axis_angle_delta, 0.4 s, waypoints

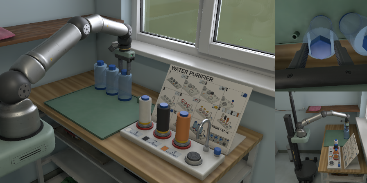R 730 171 174, 0 0 -100, 1 100 0, 50. Base. Camera -341 -938 765, 66 62 -42, 69 -72 2

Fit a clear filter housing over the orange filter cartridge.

position: 0.0 0.0 0.7; gripper: 0.0
base: 0.0 0.0 0.0
